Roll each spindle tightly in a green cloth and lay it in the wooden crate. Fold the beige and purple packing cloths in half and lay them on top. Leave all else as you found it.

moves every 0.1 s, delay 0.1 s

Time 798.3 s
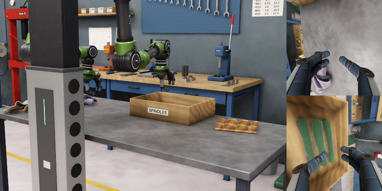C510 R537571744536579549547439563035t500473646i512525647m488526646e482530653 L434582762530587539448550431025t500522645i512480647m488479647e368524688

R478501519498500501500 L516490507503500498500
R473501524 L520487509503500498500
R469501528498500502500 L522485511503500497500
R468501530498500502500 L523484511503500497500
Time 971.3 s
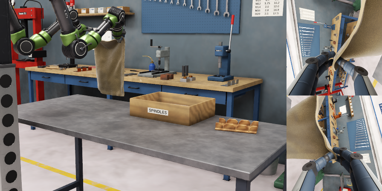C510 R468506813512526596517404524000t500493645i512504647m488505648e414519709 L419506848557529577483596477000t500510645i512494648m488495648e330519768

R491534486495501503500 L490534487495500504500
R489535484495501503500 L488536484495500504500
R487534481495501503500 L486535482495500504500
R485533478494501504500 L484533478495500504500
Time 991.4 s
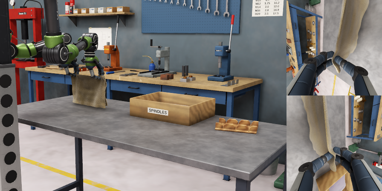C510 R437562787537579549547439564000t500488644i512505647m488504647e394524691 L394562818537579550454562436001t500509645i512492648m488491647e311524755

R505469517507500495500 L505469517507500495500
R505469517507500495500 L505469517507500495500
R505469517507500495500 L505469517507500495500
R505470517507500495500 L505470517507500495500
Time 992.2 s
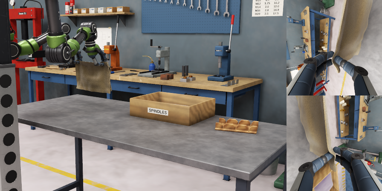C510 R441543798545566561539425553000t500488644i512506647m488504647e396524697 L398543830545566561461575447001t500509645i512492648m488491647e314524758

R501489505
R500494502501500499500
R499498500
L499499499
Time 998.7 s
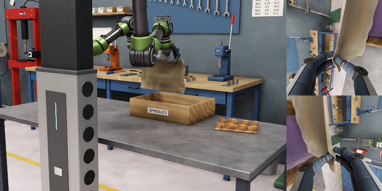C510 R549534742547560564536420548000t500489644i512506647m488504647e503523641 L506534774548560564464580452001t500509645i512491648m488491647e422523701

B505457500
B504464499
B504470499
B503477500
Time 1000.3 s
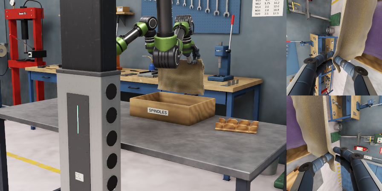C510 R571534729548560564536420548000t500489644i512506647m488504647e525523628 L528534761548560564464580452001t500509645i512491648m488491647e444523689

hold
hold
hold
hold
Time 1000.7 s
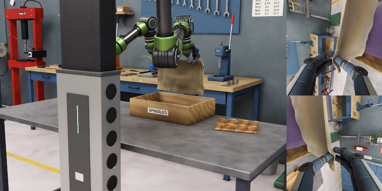C510 R571534730548560564536420548000t500489644i512506647m488504647e525523628 L528534762548560564464580452001t500509645i512491648m488491647e444523689

hold
hold
hold
hold
R500501501 L500501501
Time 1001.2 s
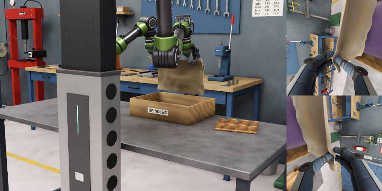C510 R571534730548560564536420548000t500489644i512506647m488504647e525523628 L528534762548560564464580452001t500509645i512491648m488491647e444523689

R502503504499500500500 L501503503499500500500
R503506507499500501500 L503506507499500501500
R505508510498500501500 L504509510498500501500
R506511513498500502500 L506512513498500502500
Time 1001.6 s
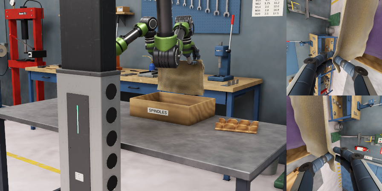C510 R572535731547561564536421549000t500489644i512506647m488504647e525523630 L529535763547561564464579451001t500509645i512491648m488491647e445523689

R507513515498500502500 L506513515497500502500
R507514516497499502500 L507514515497499502500
R508514516497499502500 L507513516497499502500
R508514515497499502500 L507514515
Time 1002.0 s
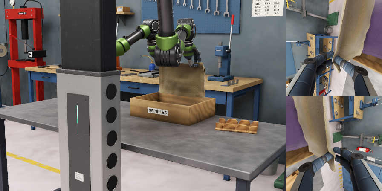C510 R574540736546564562538423551000t500488644i512506647m488504647e527522634 L531540768546564562462577448001t500509645i512491648m488491647e448522693

R507514515498500502500 L506514515498500502500
R506516512498500502500 L505517512498500502500
R504518510497500502500 L504518510497500502500
R503519506 L503518506497500502500
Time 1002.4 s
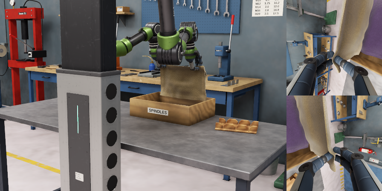C510 R576544741544566561539425553000t500488644i512506647m488504647e529521639 L533544772544566560461575447001t500509645i512492648m488491647e451521696

R502518503498500502500 L501518503
R501515501498500501500 L501515501498500501500
R500511500499500501500 L500512500499500501500
hold
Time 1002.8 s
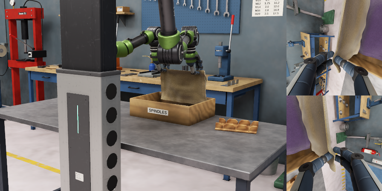C510 R578551743543569558541428556000t500488644i512506647m488504647e530520641 L534551774543569558459572444001t500509645i512492648m488491647e453520697

R499503499
hold
R500500499
hold
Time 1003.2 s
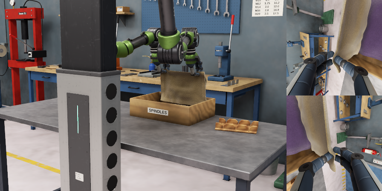C510 R577552743543569558541428556000t500488644i512506647m488504647e530520641 L534552774543569558459572444001t500509645i512492648m488491647e453520698

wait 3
R499499499
hold
hold
R500499500 L500500500
R502499502 L502500502
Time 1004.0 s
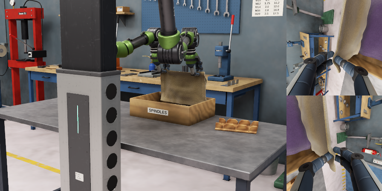C510 R578552743543569558541428556000t500488644i512506647m488504647e530520641 L534552774543569558459572444001t500509645i512492648m488491647e453520698

R504499505 L504500505
R506500507 L506499508
R506500509 L506500509
R506502509 L506502509
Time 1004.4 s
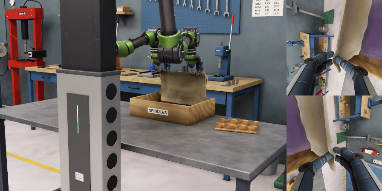C510 R579552744543569558541428556000t500488644i512506647m488504647e531519643 L535552776543569558459572444001t500509645i512492648m488491647e454520699

R505505506499500501500 L505505507499500500500
R503507504 L503508504499500501500
R502507501499500501500 L501508501
R500506500 L500506500
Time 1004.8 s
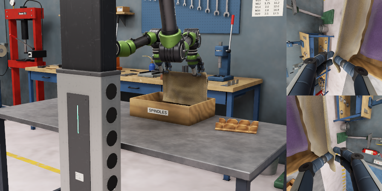C510 R581554747542570558541428556000t500488644i512506647m488504647e532518646 L537554779542570558459572443001t500509645i512492648m488491647e456519701

R500504499499500500500 L500503499
L499501499
hold
hold
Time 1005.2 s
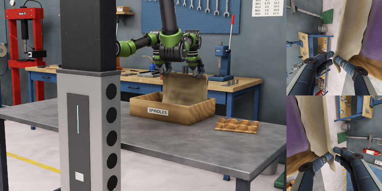C510 R581556747542571557542429557000t500488644i512505647m488504647e533518646 L538556779542570557458571443001t500509645i512492648m488491647e457518701

hold
hold
hold
hold
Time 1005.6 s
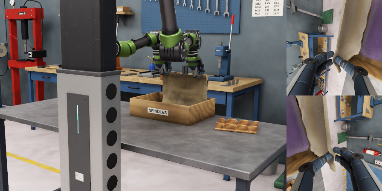C510 R581556747542571557541429557000t500488644i512505647m488504647e533518646 L537556779542570557458571443001t500509645i512492648m488491647e457518701

hold
hold
R497500496 L498500497499500500500
R495501493 L495501494
R492502489499500501500 L492502489499500501500
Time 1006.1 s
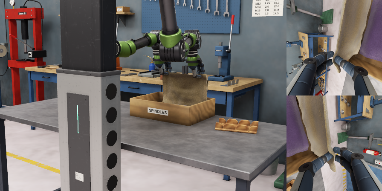C510 R581556747542571557542429557000t500488644i512505647m488504647e533518646 L537556779542570557458571443001t500509645i512492648m488491647e457519701

R490503486 L489503486499500501500
R488504483499500501500 L487504482499500501500
R486505481498500501500 L486505481498500501500
R485506480498500501500 L485507480
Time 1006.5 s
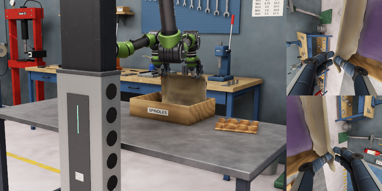C510 R578557744541572556542430558000t500488644i512505647m488504647e531519643 L535557775541572556458570442001t500509645i512492648m488491647e454520699

R485507480498500502500 L486507480498500502500
R486509480498500502500 L486509480498500502500
R486510480497500502500 L486509481497500502500
R486510481497500502500 L486511481497500502500
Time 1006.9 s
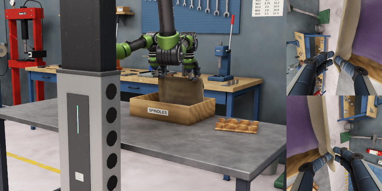C510 R573560737540573555543432559000t500488644i512505647m488504647e529521637 L530560769540573555457568441001t500509645i512492648m488491647e450522695

R486511481497500502500 L486511481497500502500
R486511481497500502500 L486512481497500503500
R487512481497500502500 L486511481497500502500
R487513482497500503500 L487512482497500503500
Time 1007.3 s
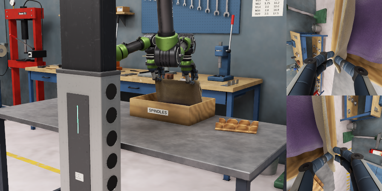C510 R569563731538576552545435562000t500488644i512505647m488504647e526522632 L526563763538576552455565438001t500509645i512492648m488491647e446523691

R487513483497500503500 L487514482496500503500
R487514483496500503500 L488515483496500503500
R488515483496500503500 L487515483496500503500
R488516483496500503500 L488515484496500503500
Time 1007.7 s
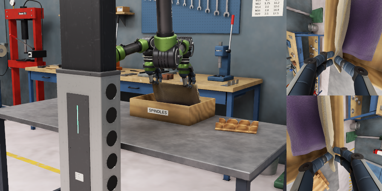C510 R565568726536579549547439564000t500488644i512505647m488504647e525523628 L522568757536579549453561436001t500509645i512492648m488491647e442524688

R488516483496500503500 L488515484496500503500
R488516484496500503500 L488516484496500503500
R489516485496500503500 L489517484496500503500
R489517485495500503500 L489518485496500503500
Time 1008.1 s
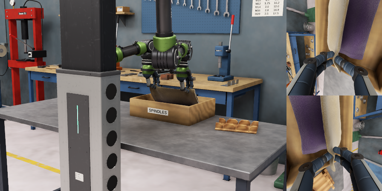C510 R561573720533582546549443566000t500488644i512505647m488504647e523524625 L518573752533583546451556433001t500509645i512492648m488491647e440524686

R490518486495500503500 L490518486495500503500
R490519486495500504500 L490518486495500503500
R491519486495500504500 L490518487495500504500
R491518487495500504500 L490518488495500504500
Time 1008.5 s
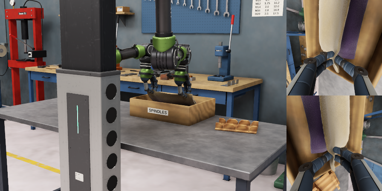C510 R558579716530586541551449569000t500488644i512505647m488504647e523524623 L515579747530586541450551430001t500509645i512492647m488491647e438524684

R492516488495500503500 L492516489495500504500
R493513491496500503500 L493513491
R495510493 L495510492497500502500
R497506495 L496506495
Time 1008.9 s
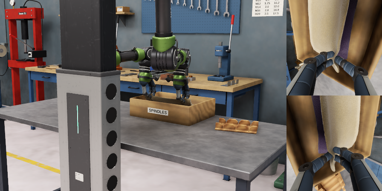C510 R555585712527589536552455572000t500488644i512505647m488504647e522524622 L512585744527589537448545428001t500510645i512492647m488492647e437524684

hold
R499500498
hold
hold
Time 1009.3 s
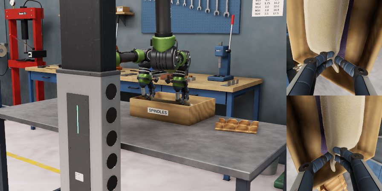C510 R554587711526590536553456572000t500488644i512505647m488504647e522524622 L511587743526590535447544427001t500510645i512492647m488492647e437524684

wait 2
R500500500 L500500500
R501501501 L501501501501500499500
R502502502501500499500 L502502502502500499500
R502503503502500499500 L502503503502500498500
R503504504503500498500 L503504504503500498500
R503505504503500498500 L503504504
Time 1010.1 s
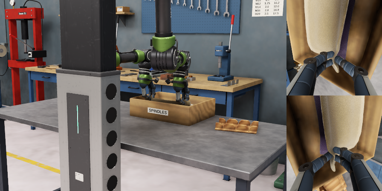C510 R555587712527589536553455572000t500488644i512505647m488504647e523524622 L512587744527589537448545428001t500510645i512492647m488492647e437524684

R503505504503500498500 L503504504503500498500
R503504504502500498500 L503504504
R503503504502500498500 L503504504502500498500
L502502503502500499500
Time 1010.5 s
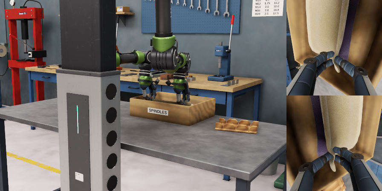C510 R556589714529587539552452571000t500488644i512505647m488504647e523524622 L513589745529588539449548429001t500510645i512492647m488492647e437524684

R501501501
L500500500
Rt500518491
hold
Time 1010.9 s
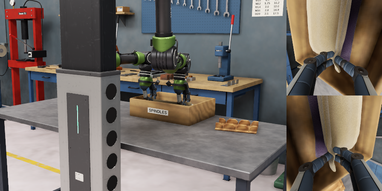C510 R557590714530587540551450570000t500488644i512505647m488504647e523524623 L514590746529587540449550430001t500509645i512492647m488492647e437524684

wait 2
Ri500485492 Lt500481490m500515493
Rt500511495i500493495m500492495 Lt500488493i500510494m500508495
Rt500498499i500507499m500508499 Lt500503499i500495498m500495499
Rt500488501i500517500m500519500 Lt500514500i500485499m500486500
Rt500485502i500518501m500520500 Lt500517501i500484500m500484501
Rt500487502i500515501m500516500 Li500486501
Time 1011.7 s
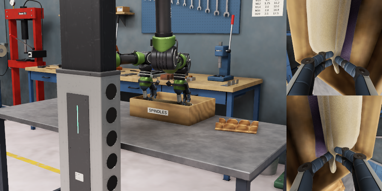C510 R557590714530587540551450570008t500486644i512511646m488510646e523524623 L514590746529587540449550430008t500513644i512487646m488487646e437524684

Rt500495501i500507500m500507500 Lt500506500i500494500m500494500
Rt500499500i500502500m500502500 Lt500501500i500499500m500499500
Rm500499500
hold
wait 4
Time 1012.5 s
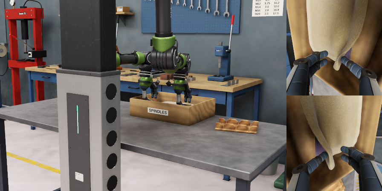C510 R557590714530587540551450570032t500474646i512524647m488524647e523524623 L514590746529587540449550430032t500525645i512476647m488476647e437524684

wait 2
R499499498499500501500 L499499498499500501500
R498498497497500502500 L498498497497500502500
R497497496495500504500 L497497496494500504500
R496496495493500506500 L496496495492500505500
R495496494491500507500 L496495494491500507500
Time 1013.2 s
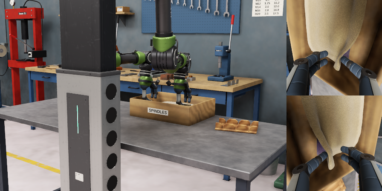C510 R557589714528588538552453571032t500474646i512524647m488524647e523524624 L513590745528588538448547429032t500525645i512476647m488476647e438524685

R495495493490500508500 L495495493490500507500
R495494493490500507500 L495493493490500507500
R495491494492500506500 L495492493492500506500
R495487494498500501500 L495487494498500502500
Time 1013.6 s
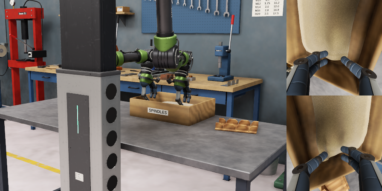C510 R555588712520594527556466576032t500474646i512524647m488524647e525523628 L511588743520594527445534424032t500525645i512476647m488476647e442524688

R496482494504500497500 L496483495504500497500
R496479495508500494500 L496479495508500494500
R496478495510500493500 L496477495510500493500
R497477496510500493500 L497477495510500493500
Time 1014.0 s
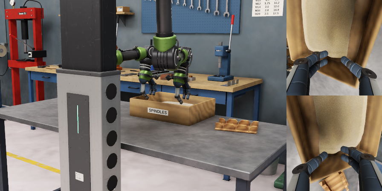C510 R554583710522593530555463575032t500474646i512524647m488524647e524524625 L510583742522593530445537425032t500525645i512476647m488476647e440524686

R498478497509500493500 L498478496510500493500
R499479497508500494500 L498479498508500494500
R499481498507500494500 L499481498507500494500
R498484498506500495500 L499484498506500495500
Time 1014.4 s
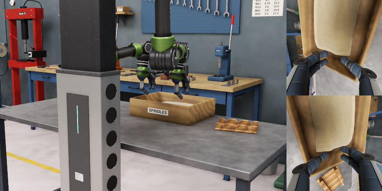C510 R553575709529587539552451570032t500474646i512524647m488524647e521525618 L510575741529587540449549429032t500525645i512476647m488476647e434525681

R498488498505500496500 L499488498505500496500
R498492498 L499492498
L499496499
hold
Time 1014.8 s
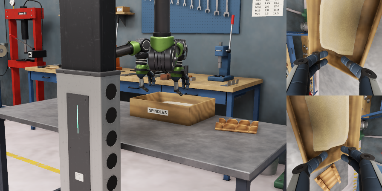C510 R553572709532584544549446568032t500474646i512524647m488524647e520525614 L510572741532584544451554432032t500525645i512476647m488476647e430525679

hold
hold
R500500499
R499499497t500492500i500508500m500509500 L497499498t500509500i500491500m500491500
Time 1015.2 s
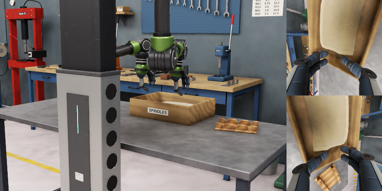C510 R553571709532584544549446568032t500474646i512524647m488524647e520525614 L510572741532584544451555432032t500525645i512476647m488476647e430525679

R498498493501500500500t500484500i500516500m500517500 L493498496501500500500t500517500i500483500m500483500
R497497487501500499500t500476500i500524500m500524500 L488497493t500524500i500475500m500475500
R496496480502500499500t500478500i500523500m500523500 L483495490502500499500t500522500i500478500m500478500
R495494475502500498500m500515500 L478494487502500498500
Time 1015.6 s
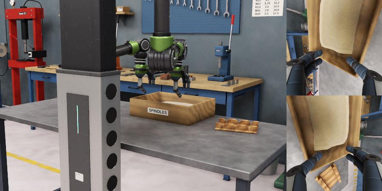C510 R553571708532584544549445567060t500461646i512538647m488538647e519525612 L508571740532584544451555432061t500540645i512462647m488462647e429525678

R494493471503500498500 L474493485503500498500
R493492469503500498500 L472493484503500498500
R493493467503500498500 L471493484503500498500
R493493467503500498500 L471493484503500498500i500499500m500499500
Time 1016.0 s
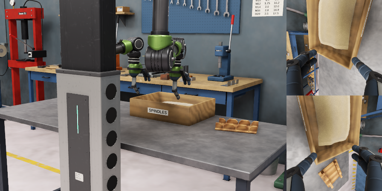C510 R551569698534581547548442566089t500446646i512553647m488552647e516524603 L500569735534581547452558434089t500554645i512448647m488448647e421524672

R494493467503500497500 L471493484503500498500
R494492467503500497500 L471492483504500497500
R494492467503500497500 L471492483
R493492467503500498500 L470492483503500498500
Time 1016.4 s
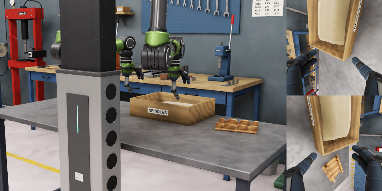C510 R549567688536579549546439564089t500446646i512553647m488552647e513522591 L490567730536579550454562436089t500554645i512447647m488447647e410521664

R493493467503500498500 L470493484503500498500
R493493468503500498500 L472493485503500498500
R494494471503500498500 L474494486503500498500
R495494475503500498500 L478494487503500498500
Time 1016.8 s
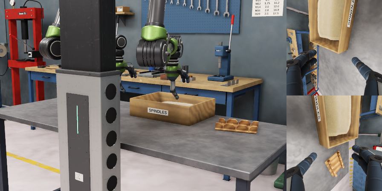C510 R547564677538576552545435562089t500446646i512553647m488552647e509517578 L481564725538576552455565438089t500554645i512447647m488447647e400516656

R496496480 L482496490
R497497486 L487497493
hold
R500499497
